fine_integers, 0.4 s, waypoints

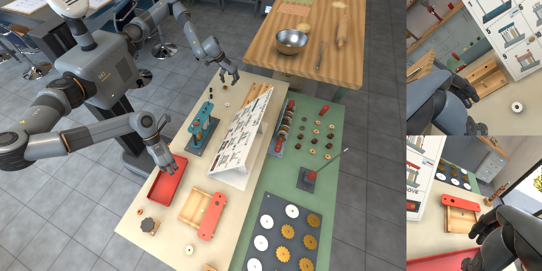R 532 -244 159, 0 0 -100, 82 -57 0, 34, tips 17 21 124, 26 72 125, 6 72 125, -13 40 67. L 565 340 134, 0 0 -100, -99 -13 0, 37, tips 17 -20 124, 26 -74 124, 6 -74 124, -13 -41 67. Base. Camera 816 -445 857, -27 46 -85, 90 43 -5
53229,-24382,15940,-27770,-14603,-37,3404,1692,2149,12379,2580,7195,12473,560,7212,12479,-1309,4009,6652,56464,33978,13350,23547,-20723,-19,3748,1699,-2005,12386,2603,-7426,12447,560,-7382,12430,-1314,-4070,6702,0,0,0

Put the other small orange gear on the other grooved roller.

48422,-36753,9686,-30090,-8828,20,3400,1699,2105,12381,2567,7166,12504,560,7174,12473,-1312,4002,6692,56453,34015,13346,23550,-20721,-30,3780,1704,-1975,12390,2593,-7430,12419,560,-7350,12441,-1316,-4069,6713,-14,0,-3
